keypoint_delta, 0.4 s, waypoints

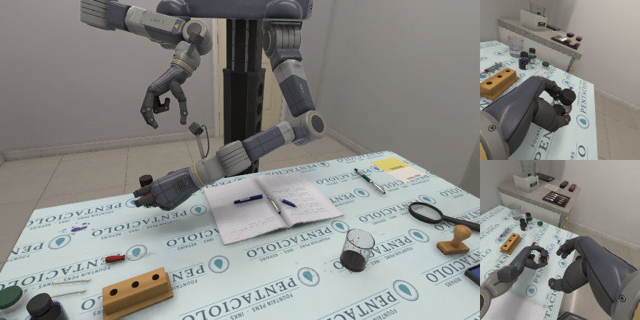R -176 234 612, 17 91 -38, -94 3 -35, 54, tips 15 12 125, 23 81 126, 7 81 125, -10 41 66, -21 39 60. L -222 391 521, -69 58 43, 55 5 83, 38, tips 16 -20 124, 24 -73 125, 6 -74 125, -10 -43 56, -22 -42 51. Camera 483, 1 49 87, 100 -2 0

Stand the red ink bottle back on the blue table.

R499499501504500501495500498t499500500i500500500m500500500r500500500l500500500 L478554495480484491499488513t501471491i498513497m500515495r500500500l500500500
